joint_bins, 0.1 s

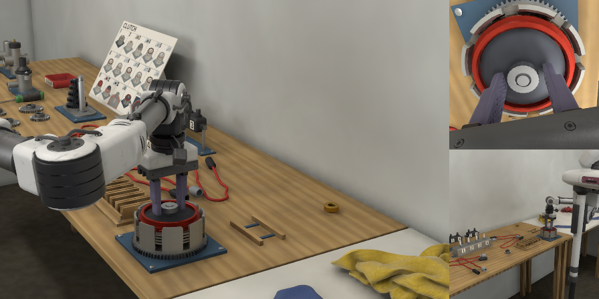R joints 64 92 -85 128 94 -93 -45, 617 3 90, 1 1 -100, -94 -34 -1, 43. Torso joints 648. Base. Camera 427 -1250 648, 22 92 -33, 97 -23 1

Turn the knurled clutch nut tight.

128 127 128 129 126 127 85 101 128 128 128 128
